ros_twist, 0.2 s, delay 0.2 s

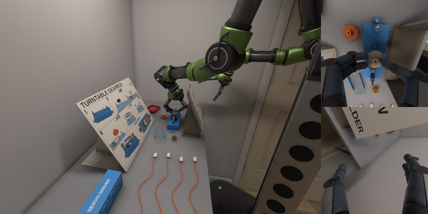R 357 -146 172, 68 19 -71, 68 18 71, 126, tips 0 -75 146, 12 74 147, -12 74 147. L 436 98 70, 5 -9 -99, -87 -49 0, 26, tips 0 22 129, 12 -21 131, -12 -21 131. Base. Camera -22 749 443, 61 -69 -39, -75 -66 1

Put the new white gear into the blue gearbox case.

right_twist: {linear: {x: 0.000, y: 0.000, z: 0.000}, angular: {x: 0.00, y: 0.00, z: 0.00}}
right_gripper: {position: 0.126}
right_thumb: {thumb_x: 0.000, thumb_y: 0.000, thumb_z: 0.000}
right_index: {index_x: 0.000, index_y: 0.000, index_z: 0.000}
right_middle: {middle_x: 0.000, middle_y: 0.000, middle_z: 0.000}
left_twist: {linear: {x: 0.004, y: 0.007, z: 0.001}, angular: {x: 0.00, y: 0.00, z: 0.00}}
left_gripper: {position: 0.011}
left_thumb: {thumb_x: 0.000, thumb_y: 0.000, thumb_z: 0.000}
left_index: {index_x: 0.000, index_y: 0.000, index_z: 0.000}
left_middle: {middle_x: 0.000, middle_y: 0.000, middle_z: 0.000}
cmd_vel: {linear: {x: 0.000, y: 0.000}, angular: {z: 0.00}}
